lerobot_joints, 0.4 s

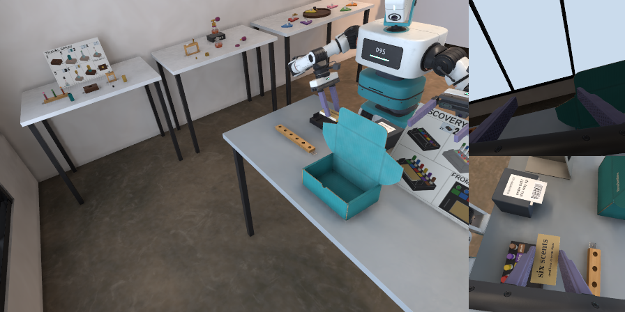R joints 65 27 -53 112 -97 96 -15, 400 -9 122, 0 43 -90, 100 3 1, 49. L joints -7 51 49 131 -120 66 4, 481 472 308, 97 3 -23, 0 -99 -12, 128. Torso joints 342. Base. Camera 1302 870 875, -31 -72 -61, -86 49 -14
{"right_j1.pos": 65.0, "right_j2.pos": 26.6, "right_j3.pos": -53.0, "right_j4.pos": 112.3, "right_j5.pos": -96.7, "right_j6.pos": 96.0, "right_j7.pos": -14.8, "right_grip.pos": 38, "left_j1.pos": -6.9, "left_j2.pos": 51.5, "left_j3.pos": 48.7, "left_j4.pos": 130.5, "left_j5.pos": -120.1, "left_j6.pos": 66.5, "left_j7.pos": 3.6, "left_grip.pos": 100, "t1.pos": 342.0, "forward.pos": 0.0, "left.pos": 0.0, "turn_left.pos": 0.0}

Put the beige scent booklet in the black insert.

{"right_j1.pos": 56.3, "right_j2.pos": 38.0, "right_j3.pos": -51.9, "right_j4.pos": 121.0, "right_j5.pos": -97.8, "right_j6.pos": 92.2, "right_j7.pos": -18.3, "right_grip.pos": 30, "left_j1.pos": -6.9, "left_j2.pos": 51.5, "left_j3.pos": 48.6, "left_j4.pos": 130.5, "left_j5.pos": -120.2, "left_j6.pos": 66.5, "left_j7.pos": 3.7, "left_grip.pos": 100, "t1.pos": 342.0, "forward.pos": 0.0, "left.pos": 0.0, "turn_left.pos": 0.0}
